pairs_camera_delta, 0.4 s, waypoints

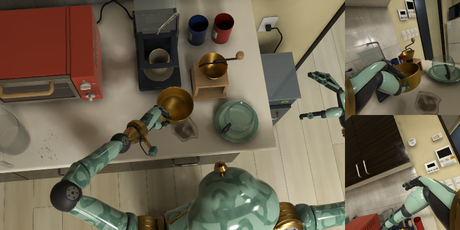R 320 -44 932, -94 -20 27, 18 -98 -9, 81, tips 13 -10 103, 18 89 104, 3 90 105. L -15 17 1216, 52 18 83, -25 97 -5, 0, tips 12 -34 104, 18 -44 105, 1 -44 105. Camera 1309, 3 -30 -95

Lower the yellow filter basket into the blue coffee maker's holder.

R: position x=+0 y=+0 z=+0 rotation rx=+0.1 ry=+0.0 rz=+0.0 | L: position x=-21 y=-104 z=-54 rotation rx=+2.6 ry=+1.4 rz=-9.7 thumb thumb_x=+6 thumb_y=-32 thumb_z=-19 index index_x=-2 index_y=+23 index_z=-14 middle middle_x=+3 middle_y=+12 middle_z=-7
